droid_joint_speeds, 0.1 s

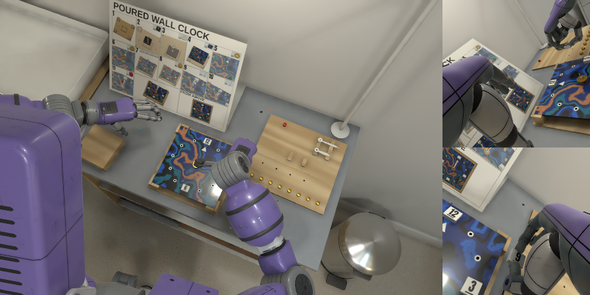R joints 53 40 -38 116 22 -87 51, 509 -186 73, -2 0 -100, 99 -13 -2, 7, tips 18 31 107, 19 61 108, 6 45 63, -11 43 56. L joints 107 60 -104 111 86 -14 -8, 512 100 139, 21 -31 -93, -53 76 -37, 96, tips 15 9 124, 21 -102 125, 4 -102 125, -12 -103 122. Torso joints 440. Base. Camera 152 -238 1033, 37 11 -92, 28 -96 0

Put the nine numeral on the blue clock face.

[0.20, -0.52, -0.40, -0.01, -0.36, -0.38, 0.24, 1.00, 0.000, 0.000, 0.000, 0.000, 0.000, 0.000, 0.000, 0.000, 0.000, 0.000, 0.000, 0.000, 0.00, 0.00, 0.00, 0.00, 0.00, 0.00, 0.00, 0.00, 0.000, 0.000, 0.000, 0.000, 0.000, 0.000, 0.000, 0.000, 0.000, 0.000, 0.000, 0.000, -0.001, 0.000, 0.000, 0.00]
